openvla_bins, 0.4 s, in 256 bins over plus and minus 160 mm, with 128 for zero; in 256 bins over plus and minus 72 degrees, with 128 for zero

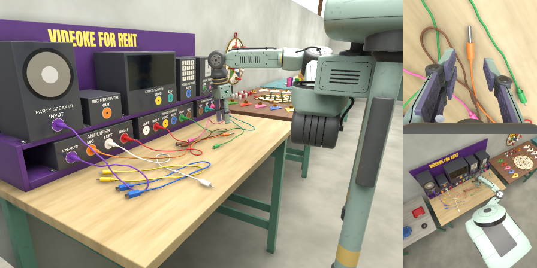R 97 -68 1156, 14 92 36, 40 28 -87, 38. Base. Camera 369, 1 -95 -31

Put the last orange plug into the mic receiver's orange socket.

132 135 132 128 127 128 51 128 128 128
